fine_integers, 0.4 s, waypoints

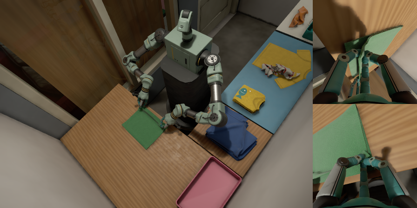R 490 -132 821, 67 6 -74, -60 -56 -58, 2, tips 0 -9 147, -3 6 143, -10 1 149. L 500 126 820, 57 -34 -74, 76 55 33, 0, tips 0 4 148, 10 -7 148, -6 -3 147. Base. Camera 764 607 2204, -24 -41 -88, -67 73 -16
49033,-13186,82082,-23238,12060,-8488,153,0,-929,14697,-349,629,14291,-975,109,14864,50039,12565,82044,12200,20799,-87,0,0,435,14796,1024,-750,14849,-637,-262,14740,0,0,0

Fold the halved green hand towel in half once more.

48345,-13444,81146,-23239,12067,-8489,3847,0,1967,12703,-2529,-1447,11898,2870,-1643,11464,49427,12657,81134,12255,20763,-53,4301,0,-2665,12528,-2637,1478,11528,2780,1637,11470,12,2,0
